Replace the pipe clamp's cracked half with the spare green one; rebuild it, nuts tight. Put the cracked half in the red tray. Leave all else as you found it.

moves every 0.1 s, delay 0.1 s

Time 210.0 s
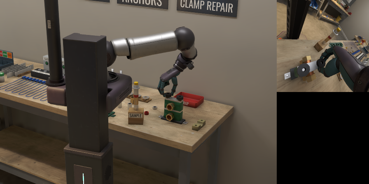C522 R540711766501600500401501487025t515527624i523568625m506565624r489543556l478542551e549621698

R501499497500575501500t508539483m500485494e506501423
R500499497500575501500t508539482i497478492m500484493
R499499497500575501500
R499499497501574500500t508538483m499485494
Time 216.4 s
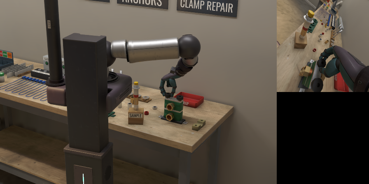C522 R540711765500600499433501575024t509527623i527564625m507568625r490540560l479540555e551618669

R499499500500554499500t515535486i494483494m498481492r500501497l500501498
R499499500501551499500t516532488i495485495m499483493l500501498
R500498500501543499500t517530489i496486496m499484494
R503498500502533499500t512529490i497490497r499501499l500501499
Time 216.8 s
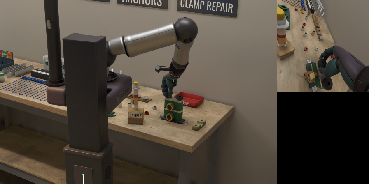C522 R539711765499600498477502597024t512526624i524563625m506568625r490540558l479540552e547602673

R505498500501521499500t511528490
Rt512528490i498492497r500502499l500501499
hold
hold
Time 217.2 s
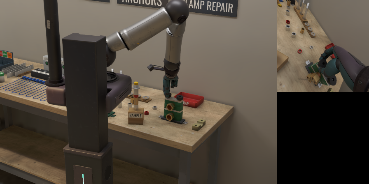C522 R538711765499600500504500600024t512526624i524562625m507569626r490542556l478542551e540588686

Rt513527491
hold
Rt510521494i498494498m499487495
Rt503507499i499498500m499495499
Rt500499500i500501500m500501500
Rt500497500i500503500m500503500
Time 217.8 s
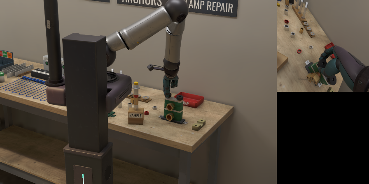C522 R539711765500600500505500600027t513525624i525564625m507570626r490543556l478542551e540587686

R504499499500501500500t500496499i500504499m500505499
Rt501490499i500511499m499511499r500500503l500498504
Rt501492500i499512500m499506500r500499504l500499503
Rt502496501i498509500m499501500r500498507l501498506
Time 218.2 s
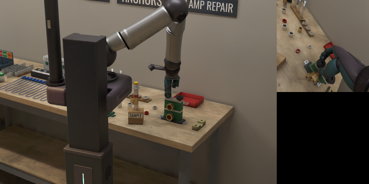C522 R540711765500600500507500600043t513517624i525573625m507579625r490542558l478540553e540587686

Ri498502501l500500503
Rr499500503l500500503
Rt500501500i500498500r500500502l500500502
Rt500501500r500500502
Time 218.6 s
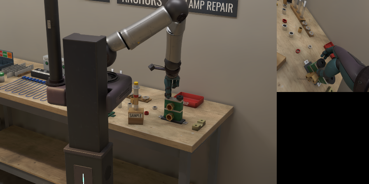C522 R540711765500600500507500600046t515516624i524577625m506578625r490541565l478540558e540587686

hold
Rl501500501
Rr500500501
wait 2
R499498499
R499489499500497500500
R500481498500492500500
R505478495500478500500e517531444
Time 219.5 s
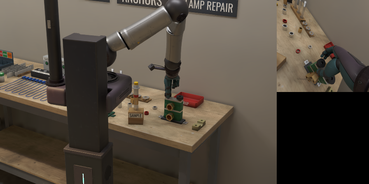C522 R540710765500600500506500600046t515516625i524577625m506578625r490541566l479540559e540587685

R511480492500463500500e526561429
R517483489500448500500e529584434
R521485487501438500500e524586461
R521488487502431500500
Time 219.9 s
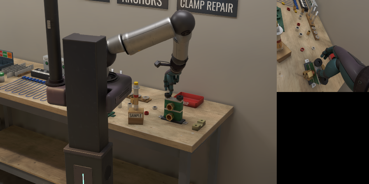C522 R543704763500600498465502594046t515516625i524577625m506578625r490541566l479540559e548608664

R519491486501428501500
R517495487501426502500
R517499487500426502500
R515507489499428501500
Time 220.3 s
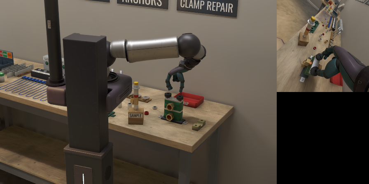C522 R550701759501600500410501543046t515516625i524577625m506578625r490541566l479540559e552623673

R512516491499430501500
R507522494499445501500
R503525497499464500500
R500520498499482500500
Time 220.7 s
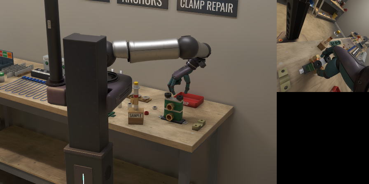C522 R554705757500600501402500480046t515516625i524577625m506578625r490541566l479540559e552627687

R499513499
hold
hold
hold
